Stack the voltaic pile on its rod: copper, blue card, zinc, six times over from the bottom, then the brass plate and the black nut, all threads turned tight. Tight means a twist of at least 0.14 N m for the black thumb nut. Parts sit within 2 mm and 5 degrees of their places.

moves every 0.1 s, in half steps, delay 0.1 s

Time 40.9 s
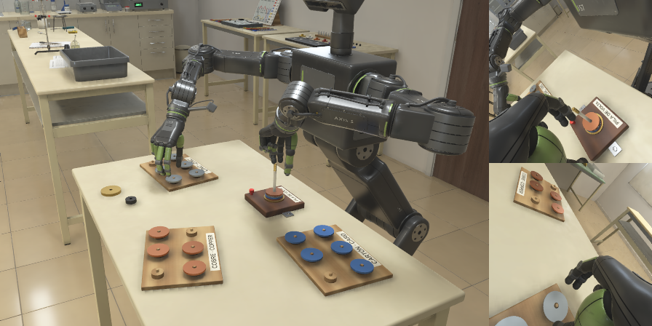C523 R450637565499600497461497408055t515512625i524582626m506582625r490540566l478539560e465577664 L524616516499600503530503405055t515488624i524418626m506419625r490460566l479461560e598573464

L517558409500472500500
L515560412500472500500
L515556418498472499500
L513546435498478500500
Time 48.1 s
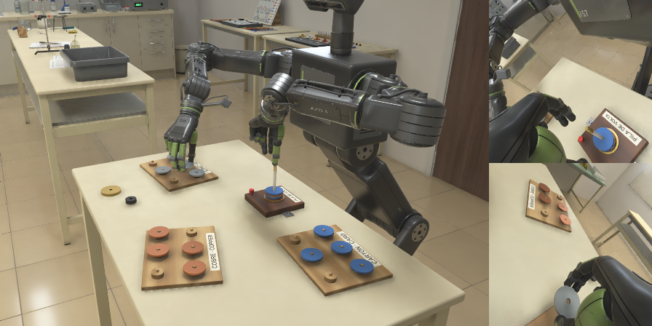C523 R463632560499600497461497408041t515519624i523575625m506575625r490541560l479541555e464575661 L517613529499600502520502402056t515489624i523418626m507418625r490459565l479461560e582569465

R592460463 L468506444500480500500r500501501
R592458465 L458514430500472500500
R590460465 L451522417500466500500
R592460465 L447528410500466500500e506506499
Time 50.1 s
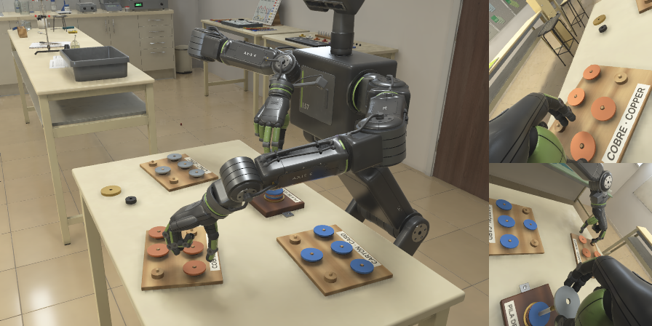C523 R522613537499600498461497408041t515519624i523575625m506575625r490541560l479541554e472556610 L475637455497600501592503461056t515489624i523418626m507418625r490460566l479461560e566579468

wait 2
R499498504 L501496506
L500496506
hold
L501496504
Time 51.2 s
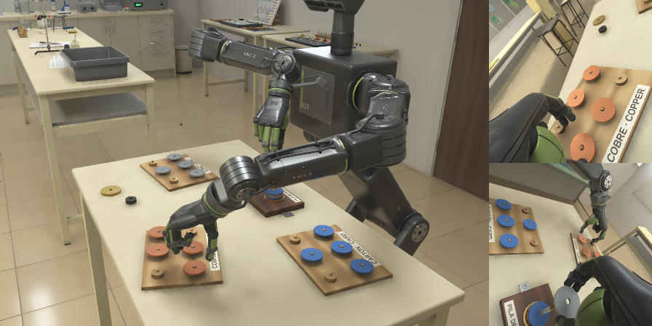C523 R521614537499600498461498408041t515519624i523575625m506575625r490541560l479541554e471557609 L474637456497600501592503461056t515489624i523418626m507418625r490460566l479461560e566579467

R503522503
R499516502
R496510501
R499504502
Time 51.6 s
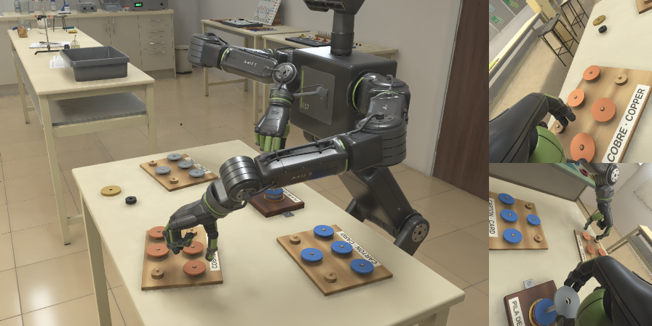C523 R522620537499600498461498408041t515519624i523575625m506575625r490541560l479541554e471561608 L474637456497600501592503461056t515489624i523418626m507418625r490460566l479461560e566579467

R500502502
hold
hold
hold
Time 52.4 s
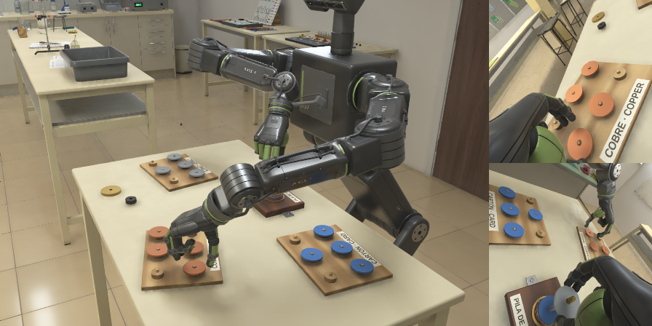C523 R522627537499600498461498408041t515519624i523575625m506575625r490541560l479541554e471564607 L475641454497600501592503461056t515489624i523418626m507418625r490460566l479461560e566581468

R501558504 L502518501
R501544504t500503500i500499500 L500504502t500495500i500505500m500505500
R501526504t500501500m500499500 Lt500496500i500505500m500504500
R500510502t500499500i500501500m500501500 Lt500501500i500501500m500501500
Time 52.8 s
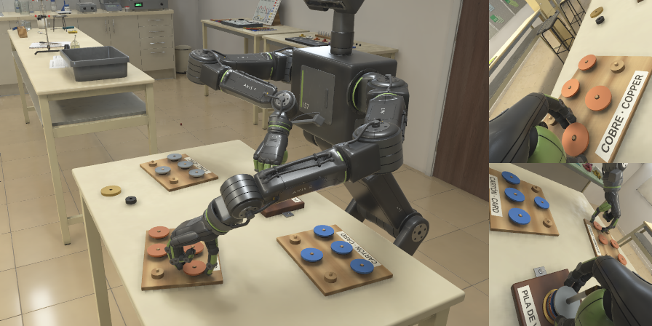C523 R522638537500600498461498408041t515519624i524575625m506575625r490541560l479541554e470572605 L475645454497600501592503461046t515484624i523423626m506423625r490460566l479461560e565583468

Rt500497500i500503500m500504500 Lt500495499i500503499m500503499r500500499l500500499
R500496502t500495500i500506500m500506500 Lr500500497l501500497
R500476502t500494500m500505500r500500502l500500502 L500492502
R500450502m500503500l500498503 L501486504i500503500m500502500r500500497l501500497
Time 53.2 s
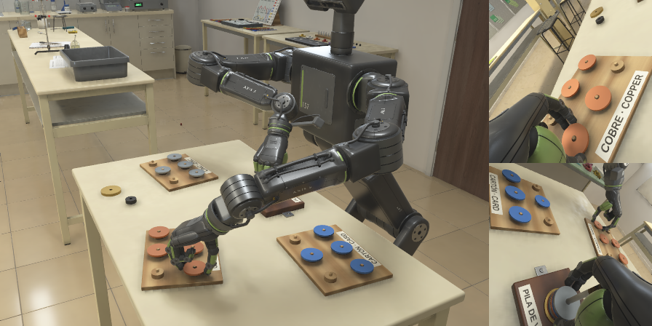C523 R522638537500600498461498408050t515515624i524579625m506580625r490541560l479541555e470573605 L475644454497600501592503461042t515482624i523424625m506426625r490460564l479461558e565583468

R501424504l500499504e504448509 L503472505r500500497
R500406506i500501500r500500502l501499503e504434517 L507460511500502500500r500499498l500499498
R491406515r500500502 L518452531500510500500t501496500r500499498
R476424527r500500502 L530454554498520500500
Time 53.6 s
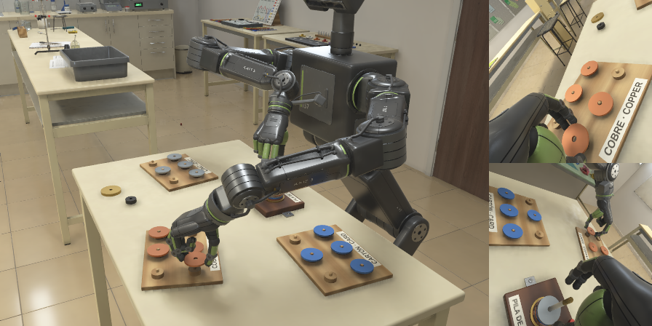C523 R521622537499600497461497408055t515512624i524581625m506582625r490541563l479539559e471562608 L476638455497600501591503460042t515482624i524425625m506426625r490460561l479460555e567581467

R451456543r500500502 L541458574498528500500e539476490
R431486561 L548464587500532500500
R420508569r500500502 L552466592500532498500
R422520569 L551464590500532498500
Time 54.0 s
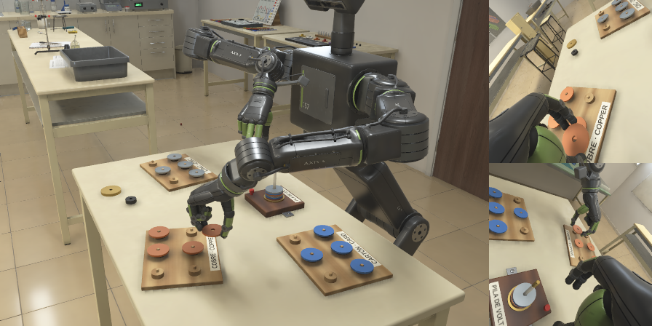C523 R509614547499600497461497408055t515512624i524582625m506582625r490541565l479539559e466558624 L485631472497600501581503441042t515482624i524425625m506426625r490459560l479460555e576576465

R424528566e491528612 L553464590500534500500
R425530564500500502500 L555468589502534500500e524486498
R425530564 L553466590502534500500
R424534566 L554466592500534500500
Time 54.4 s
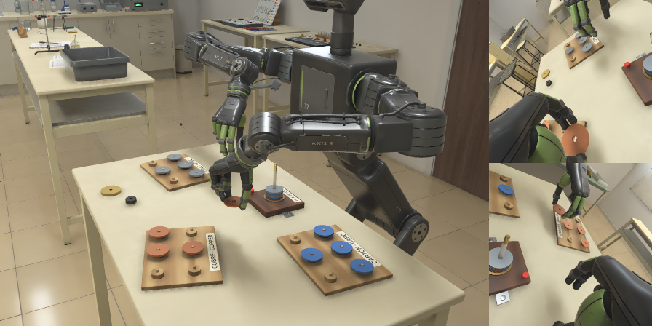C523 R492620561499600497461497408055t515512624i524582625m506582625r490541566l479539559e463565649 L496623491498600502564503423042t515482624i524425625m507426625r490459560l479460555e583573464

R424534568 L552466592500534498500
R424534568 L552466592500534498500
R424534566 L552470594502534500500
R426532566e536514569 L552476592502534500500t500495500i500503500m500503500r500499499l500499499e488486503
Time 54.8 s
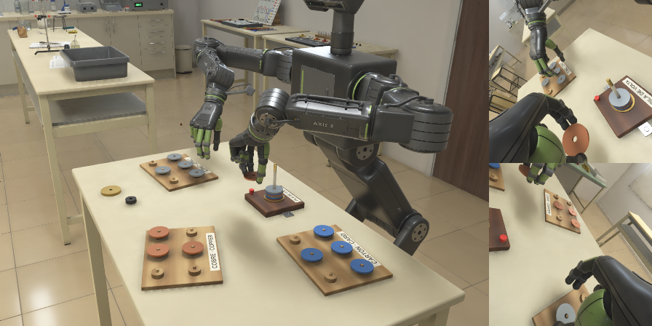C523 R475628575499600497461497408055t515512624i524582625m506582625r490541566l479539559e468573672 L507617511498600501542502409042t515482624i524425625m507426625r490459560l479460555e585571464

R425532564 L554480592500534500500e481480505
R429530561 L553484590500532500500
R445524551502500501500 L543492572501526498500
R462516536 L531496550501518498500t500496499m500501499r500500501l500501501
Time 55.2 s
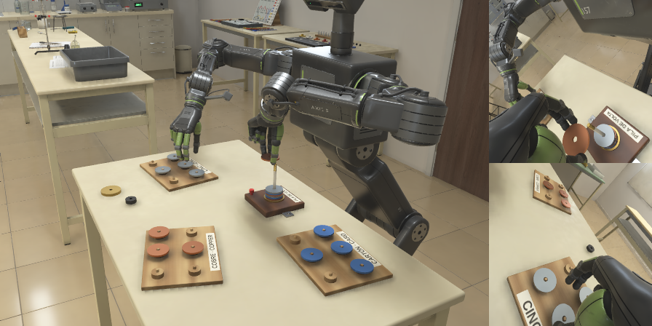C523 R459635588499600497461497408055t515512624i524582625m506582625r490541566l479539559e476576686 L518613531499600502518502402041t515482625i524425626m507426626r490458559l478459554e582568465

R482506517 L516496525502510500500t499497499i499502499
L506498509t499498500r500501502l501501502
Lt500497500m500501500r500501502
Lt501494500m500502500
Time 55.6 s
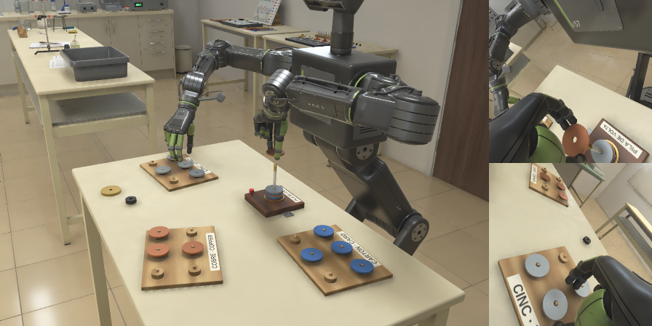C523 R455637592499600498461498408055t515512624i524582625m506582625r490541566l479539559e478577689 L521613536500600503512503401042t514483625i523425625m507426625r490459561l479460555e579568465

R502498500 Li500502500r500500499
L502498500t501494499i500503500l500499499
L503498497r499499498
Lt500496499
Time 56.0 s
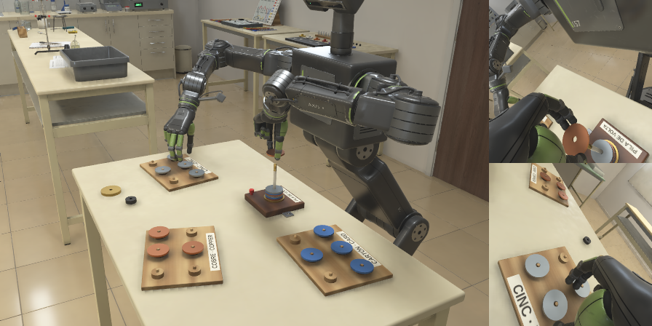C523 R455637592499600498461498408055t515512624i524582625m506582625r490541566l479539559e478577689 L521613536500600503512503401041t515482625i524425625m507426625r490459561l479460555e579568465

L501498498
Lr500500501
Lt500494499
L502498501r501500500
L502506501r500500499l500500499
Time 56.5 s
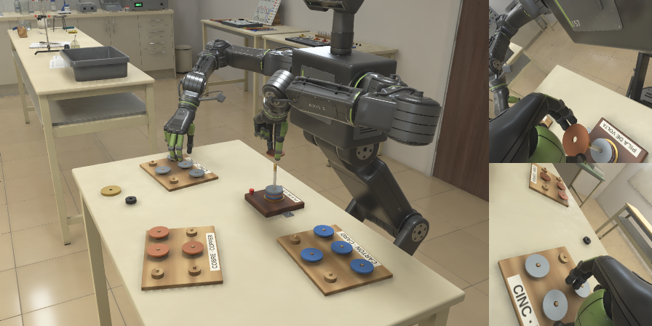C523 R455637592499600498461498408055t515512624i524582625m506582625r490541566l479539559e478577689 L521613535500600503512503401041t515482624i524425625m507426625r490459561l479459555e579568465

L504520501
L504528499
L502526500
L500520502
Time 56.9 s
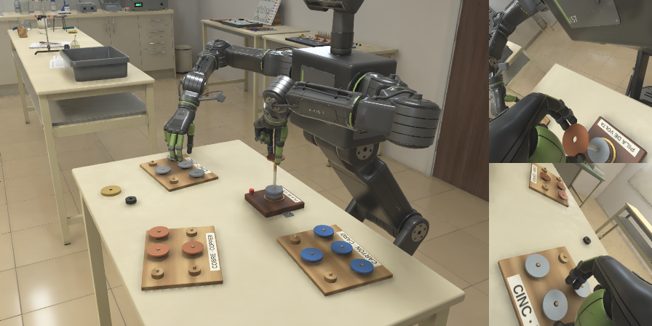C523 R455637592499600498461498408055t515512624i524582625m506582625r490541566l479539559e478577689 L521617536500600503512503401041t515482624i524425625m507426625r490459560l478459554e579570465

L499512504
L499506502
L500504500
hold
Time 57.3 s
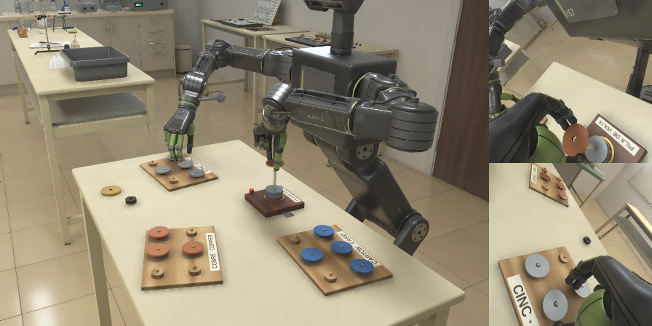C523 R455637591499600498461498408055t515512624i524582625m506582625r490541566l479539559e478577689 L520620536500600503512503401041t515482624i524425625m507426625r490459560l478459554e579571465

hold
hold
L502516501
L504536501e498508500
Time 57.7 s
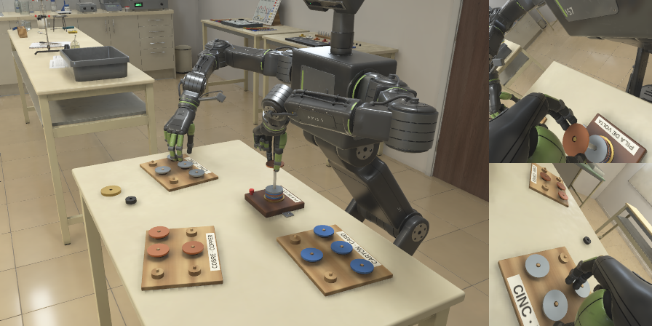C523 R455637591499600498461498408055t515512624i524582625m506582625r490541566l479539559e478577689 L520621536500600503512503401041t515482624i524425625m507426625r490459560l478459554e579572465

L502552501e498516499
L502558500e498518499
L502556500t501494500m500503499e498522499
L500544502t501496500i500502500m500502499e496520499
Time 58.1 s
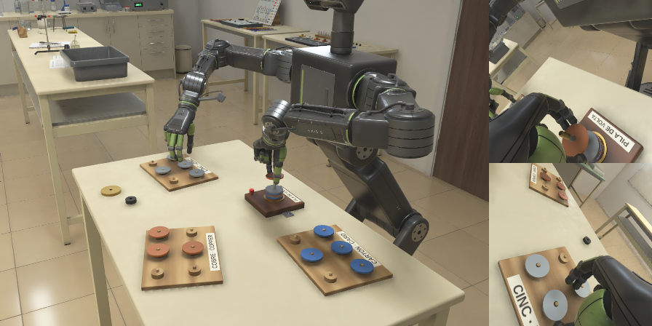C523 R455637591499600498461498408055t515512624i524582625m506582625r490541566l479539559e478577689 L521632536500600503512503401041t515482624i524425625m507426625r490459560l478459554e578575465

L500524502t500499500i500501500m500501500
L502508500t500501500i500499500m500498500
L502500500t499503500i500497500m500496501
L502494501t499505500i500494500m500494500
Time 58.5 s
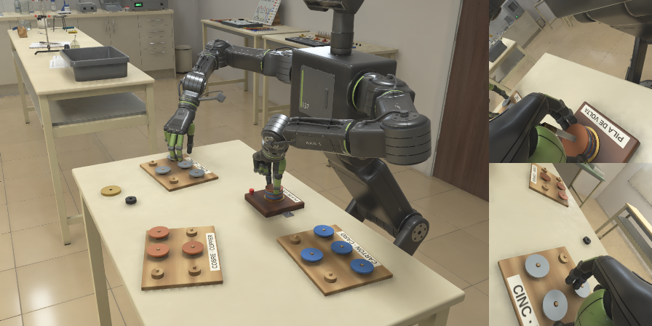C523 R455637591499600498461498408055t515512624i524582625m506582625r490541566l479539559e478577689 L521638536500600503512503401043t515483624i524425626m507426625r490459560l478459554e577578465

L502474501t500506500i500494500m500493500r500500502l500500502
L502450500t500503500r500502503
L502422500r500502503
L506406499500498500500r500501503l500500502e511460501
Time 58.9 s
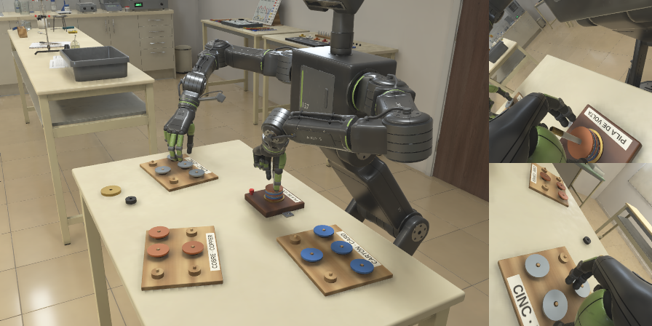C523 R455637592499600498461498408055t515512624i524582625m506582625r490541566l479539559e478577689 L521633536500600503512503401055t515489625i524419626m507419625r490459562l478459556e578576465

L516410482500494500500
L527432460500488500500
L541468434500480500500r500499502l501500501
L552502417500476498500
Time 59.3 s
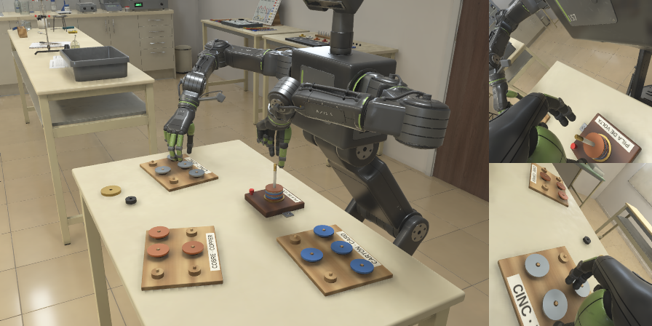C523 R455637592499600498461498408055t515512624i524582625m506582625r490541566l479539559e478577689 L523615532499600503517503401056t515489625i524418626m507418625r490460564l478460558e586570464

L554526412500472498500
L551542415498472500500l500501501
L548552420498472500500
L545556425500472498500
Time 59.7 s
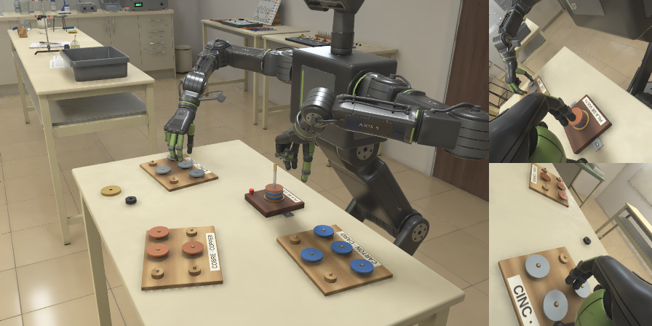C523 R455637591499600498461498408055t515512624i524582625m506582625r490541566l479539559e478577689 L534619513498600503536503407056t515489625i524418626m507418625r490460566l479460559e611576466

L543558425500474498500
L542556430498476500500
L536546444498480500500
L525532459498484500500e534508520
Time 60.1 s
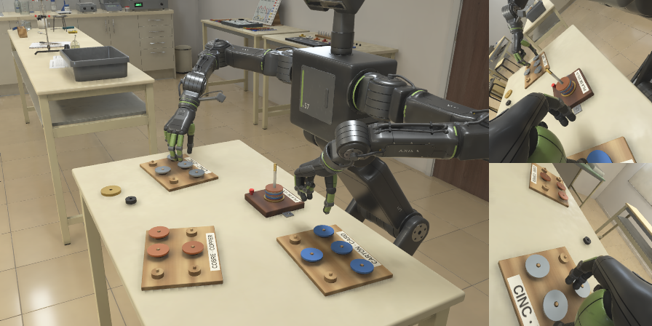C523 R455637591499600498461498408055t515512624i524582625m506582625r490541566l479539559e478577689 L544632497498600502554503416056t515489625i524418626m507418625r490460566l478460559e629580473

L514516480e517506512
Le505504505
L500496500500500498500
hold
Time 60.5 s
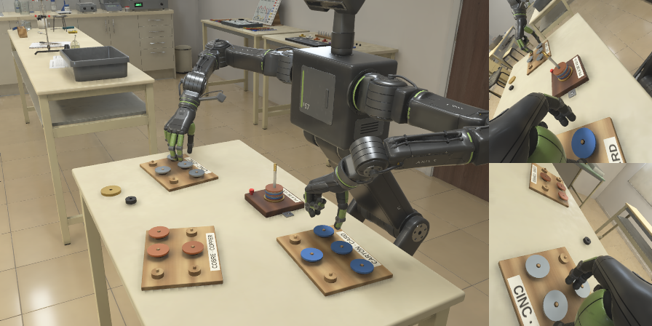C523 R456637591499600498461498408055t515512624i524582625m506582625r490541566l479539559e478577689 L548637492498600502560503420056t515489625i524418626m507418625r490460566l478460559e634581476

L500498502500500500500
L500502502
L499514502
L497528503
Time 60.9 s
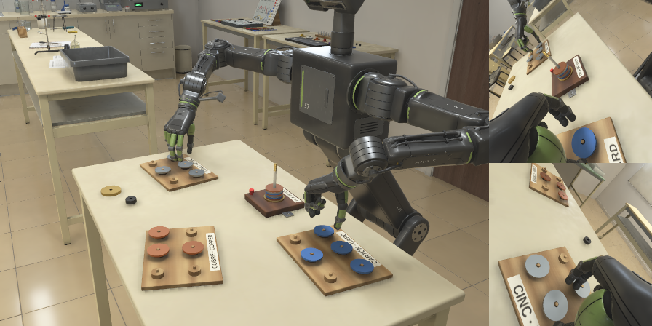C523 R455637591499600498461498408055t515512624i524582625m506582625r490541566l479539559e478577689 L548637491498600502560503420056t515489625i524418626m507418625r490460566l478460559e633581476

L497534503
L499530502t500495500i500505500m500505500
L500518502
L500508502t500495500i500505500m500505500
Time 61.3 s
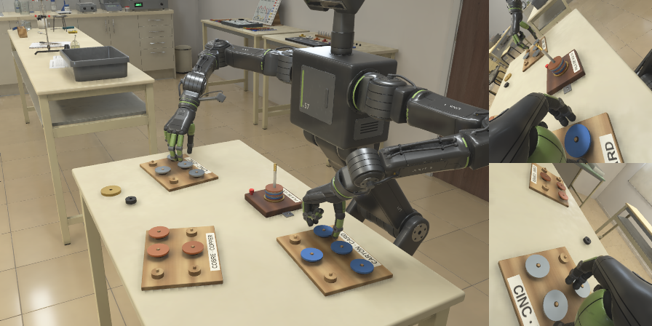C523 R455637591499600498461498408055t515512624i524582625m506582625r490541566l479539559e478577689 L547644492498600502560503420054t515488625i524419626m507419625r490460566l478460559e632581475

Lt500496500i500504500m500504500
Lt500499500i500501500m500501500
Lt500495499i500503499m500503499r500500498l501500499
L500496500r500500497l501500497
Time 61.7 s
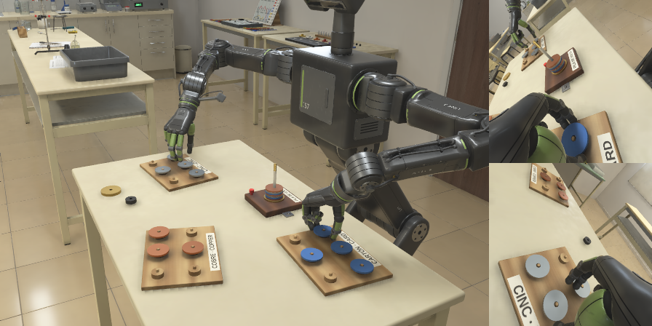C523 R455637591499600498461498408055t515512624i524582625m506582625r490541566l479539559e478577689 L547645492498600502560502420044t515483625i524424626m507425625r490460566l478460559e631581475

L500492500i500504500
L500486502t501496500r500500497l500500498
L501474504r500500497l500499498
L500464506500502500500t501495500m500502500
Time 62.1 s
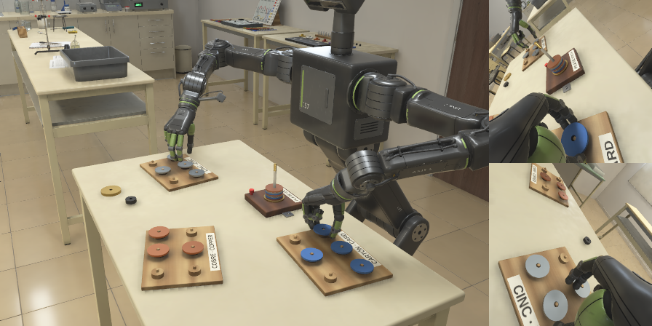C523 R455637591499600498461498408055t515512624i524582625m506582625r490541566l479539559e478577689 L547644492498600502560503420042t515482624i524425626m507426625r490460563l479460556e631581475

L491454521500506500500i499504499m500503500r500499498
L481444538500514500500
L468440555500520500500
L462438569500524500500
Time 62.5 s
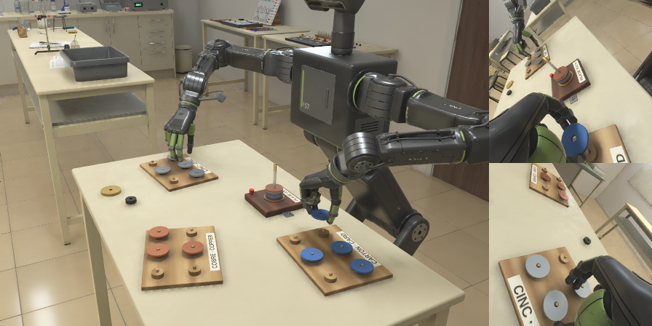C523 R456637591499600498461498408055t515512624i524582625m506582625r490541566l479539559e478577689 L545634496498600502556503417041t515482625i524426625m507427625r490459560l479459555e629580474

L459438574500526500500t500495499i500503500m500501500
L459440576500526500500
L456446581502528500500e401466475
L455456583502528500500e390460482
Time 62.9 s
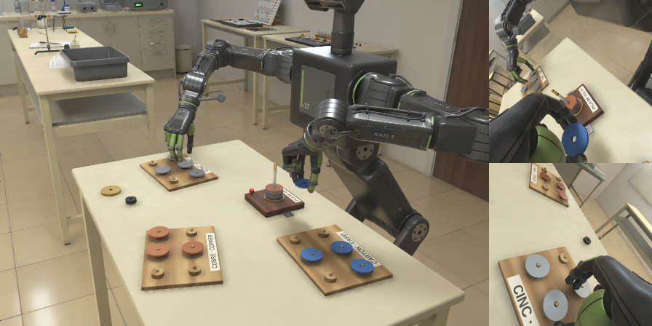C523 R455637591499600498461498408055t515512624i524582625m506582625r490541566l479539559e478577689 L535621511499600502539502408041t515482624i524425626m507426625r490459560l479459555e613577467

L451466584500526500500t501496500r500500501
L453476586500526500500
L463486569502520501500l500501501
L475494549502514501500i499502500
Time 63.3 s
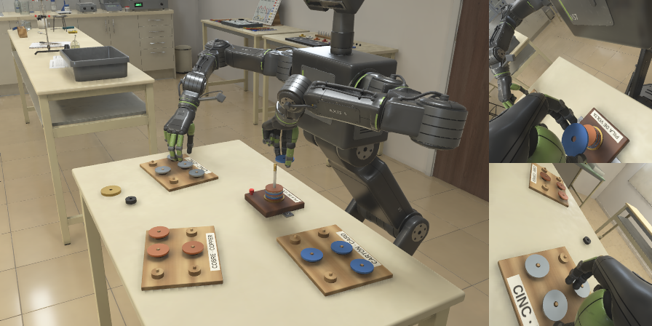C523 R455637591499600498461498408055t515512624i524582625m506582625r490541566l479539559e478577689 L524613529500600501519501402042t515483624i524426626m507426625r490459561l479459555e588569464

L490498525
L500498506500502502500t500497500m500501500r500500501
Ll501500501
Lt500498500r500500501
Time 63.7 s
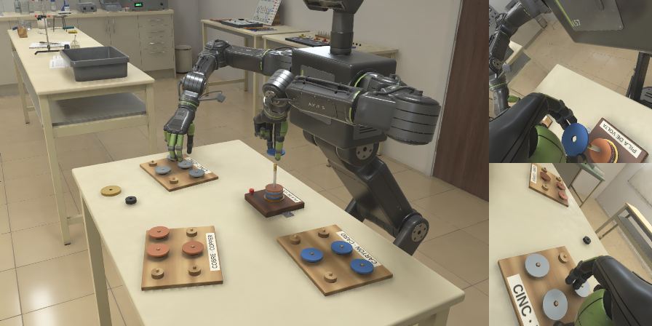C523 R455637592499600498461498408055t515512624i524582625m506582625r490541566l479539559e478577689 L521613536500600502513502401042t515483625i523425626m507426625r490459561l478460556e579568465

L502502500m499500500r500500501l500500501
L502516500r500500502l500500501
L501528498l500500501
L503530497i500501500l500500501
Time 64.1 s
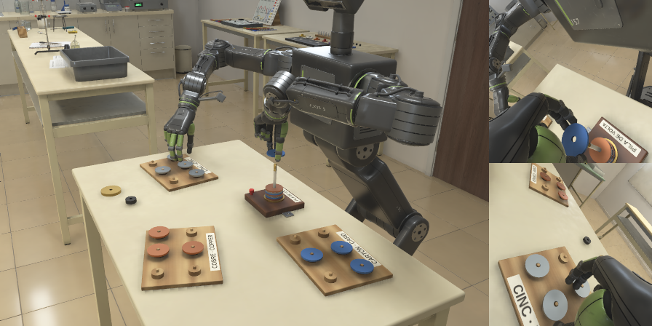C523 R455637592499600498461498408055t515512624i524582625m506582625r490541566l479539559e478577689 L521614536499600502512502401042t515483625i523425626m506426626r490459563l479460557e580569465

L502524500t500498500
L500516502l500500501
L499510502r500500501
L499506502
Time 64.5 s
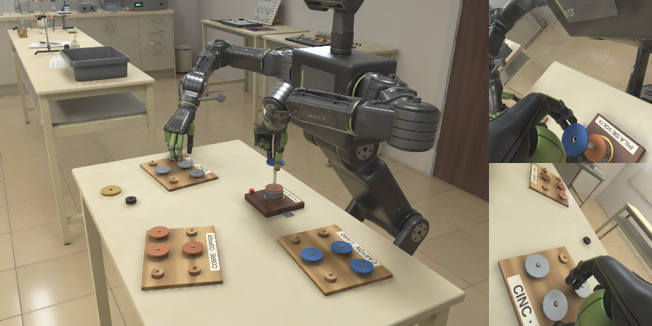C523 R455637591499600498461498408055t515512624i524582625m506582625r490541566l479539559e478577689 L521620535499600502512502401043t515483625i523425626m506426626r490459564l478460558e579571465

hold
L502500500
hold
hold
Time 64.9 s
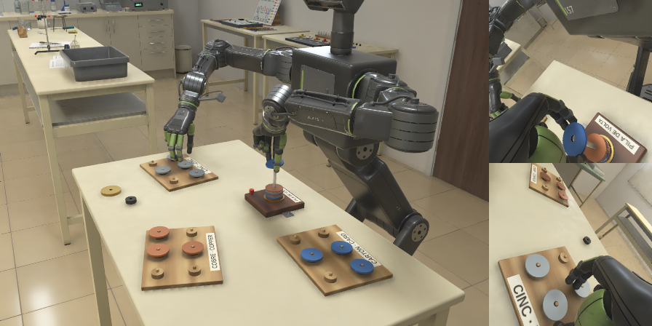C523 R455637592499600498461498408055t515512624i524582625m506582625r490541566l479539559e478577689 L520621535499600502512502401042t515483625i523425626m506426626r490459565l478460558e579572465

hold
L502490501e502490500
L504482501499500502500
L504480501498500507500
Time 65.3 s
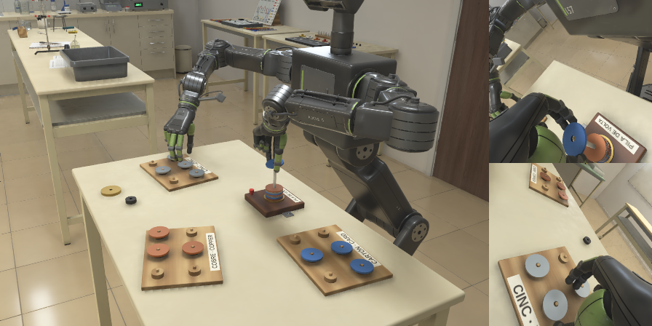C523 R455637592499600498461498408055t515512624i524582625m506582625r490541566l479539559e478577689 L520621535499600502513502401042t515483625i523425626m506426626r490459565l478460558e579571465

L504484501497500511500
L506484500496500516500
L506484500496500516500
L507484502495500514500
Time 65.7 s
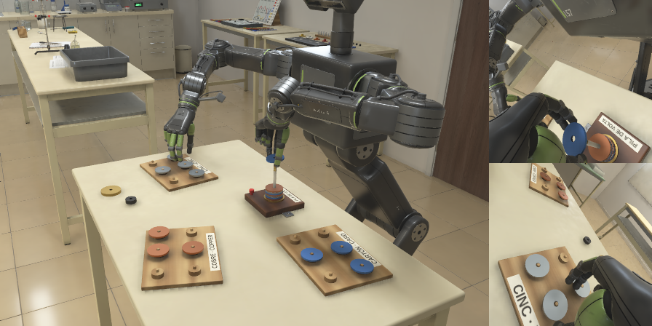C523 R455637592499600498461498408055t515512624i524582625m506582625r490541566l479539559e478577689 L521617535491600500512501401042t515483625i523425626m506426626r490459565l478460558e582569465

L505486503493500514500
L504486501495500514500
L504488501497500511500
L504492501498500507500
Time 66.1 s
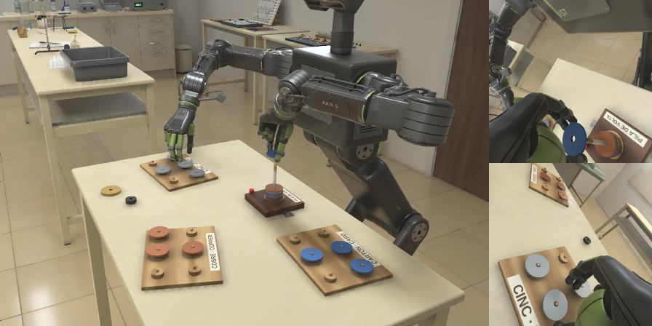C523 R455637592499600498461498408055t515512624i524582625m506582625r490541566l479539559e478577689 L521614536481598496512498401042t515483625i523425626m506426626r490459565l478460558e586568465

hold
hold
hold
L502514500
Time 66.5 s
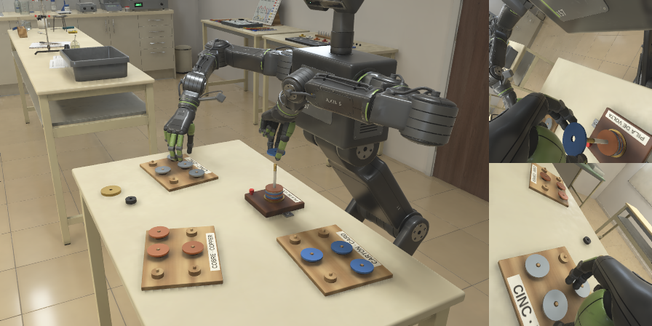C523 R455637591499600498461498408055t515512624i524582625m506582625r490541566l479539559e478577689 L521613536478597495512497401042t515483625i523425626m506426626r490459565l478460558e587568465

L501530498
L504532499
L504524499
L500516502
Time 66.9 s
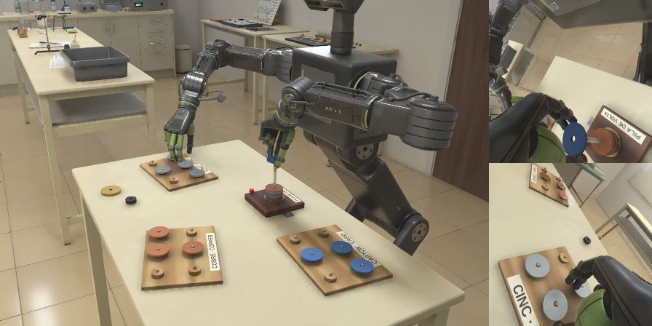C523 R455637591499600498461498408055t515512624i524582625m506582625r490541566l479539559e478577689 L521619535478597495512497401042t515483625i523425626m506426626r490459565l478460558e587570464

L497510503
L499506502e496494501
hold
hold
